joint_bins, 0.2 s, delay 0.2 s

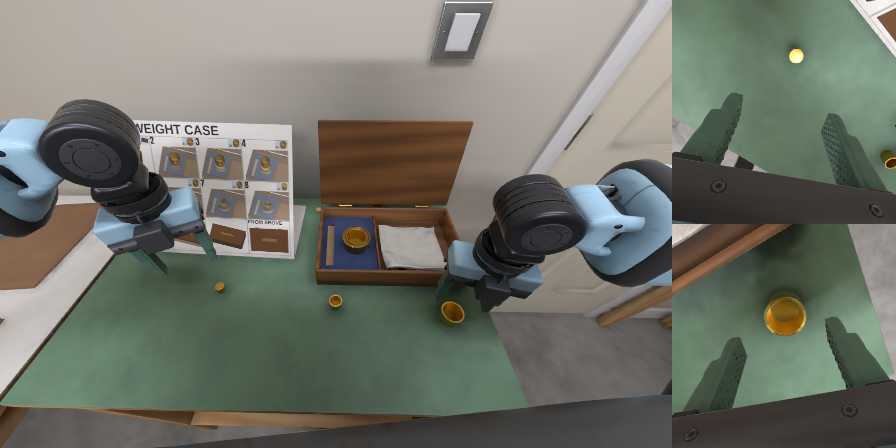R joints 118 62 -97 135 88 -86 93, 364 -246 85, 0 0 -100, -35 -94 0, 66. L joints 124 51 -91 118 97 -93 87, 439 223 151, 0 0 -100, 35 -93 -1, 66. Torso joints 417. Base. Camera 188 -6 484, 68 -6 -73, -8 -100 0

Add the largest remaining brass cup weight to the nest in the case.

125 128 127 127 124 130 128 154 128 128 128 128 128 128 128 154 128 128 128 128
